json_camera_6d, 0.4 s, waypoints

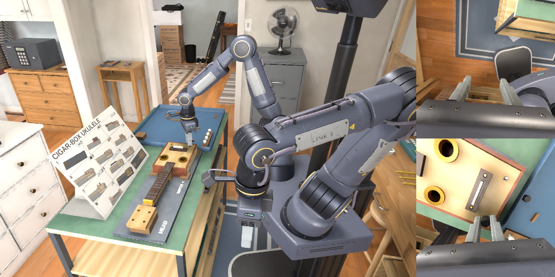R -89 14 1271, 2 86 51, -31 -48 82, 18. L 88 206 610, 1 86 52, 16 -51 84, 58. Base. Camera 1606, -2 -86 -51
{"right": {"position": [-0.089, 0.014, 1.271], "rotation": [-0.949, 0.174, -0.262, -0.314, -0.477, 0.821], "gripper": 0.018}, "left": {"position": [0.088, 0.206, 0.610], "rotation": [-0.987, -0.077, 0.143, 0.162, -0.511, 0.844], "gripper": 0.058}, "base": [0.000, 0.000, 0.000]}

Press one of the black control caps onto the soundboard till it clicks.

{"right": {"position": [-0.089, 0.021, 1.275], "rotation": [-0.949, 0.174, -0.262, -0.315, -0.477, 0.821], "gripper": 0.000}, "left": {"position": [0.088, 0.206, 0.611], "rotation": [-0.987, -0.075, 0.144, 0.162, -0.510, 0.845], "gripper": 0.058}, "base": [0.000, 0.000, 0.000]}
